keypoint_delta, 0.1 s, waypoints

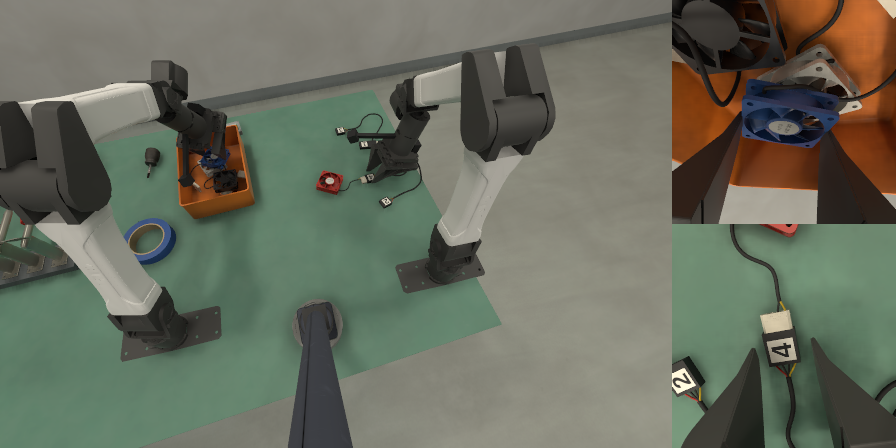R 98 608 484, -23 97 -10, -28 3 96, 40. L -331 578 524, 11 88 47, -98 1 21, 59. Camera 627, 0 88 48, 100 0 0

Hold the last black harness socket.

R500506502491501531506498478 L500506503503498501495499503
